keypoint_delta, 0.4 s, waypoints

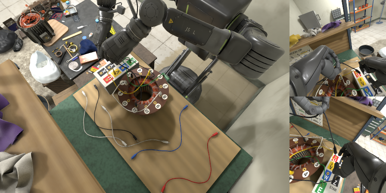R -169 560 434, 25 94 -24, -68 0 -73, 14, tips 17 27 106, 17 67 107, 6 44 74, -10 41 66, -21 39 60. L -138 444 336, -37 91 17, 73 17 66, 0, tips 18 -39 107, 19 -51 108, 7 -45 63, -10 -43 56, -22 -42 51. Base. Camera 832, -2 93 37, 100 2 0

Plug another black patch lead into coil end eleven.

R501499499497501497503501504t500500500i500500500m500500500r500500499l500500500 L501499498500500503500500503t502482488i503516488m500501501r500500500l501501500 B500500500
